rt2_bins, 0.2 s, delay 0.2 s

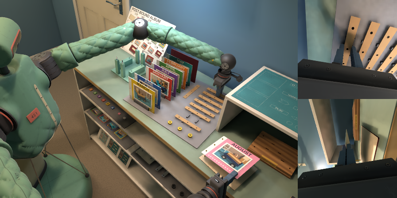R 1052 -126 888, 65 76 0, 12 -10 -99, 1. L 1006 423 844, 0 0 -100, -51 -86 0, 19. Base. Camera 822 -704 1758, -14 73 -67, 98 20 1

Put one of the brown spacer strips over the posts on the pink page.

0 128 128 120 128 128 128 254 128 127 139 128 128 128 255 128 128 128
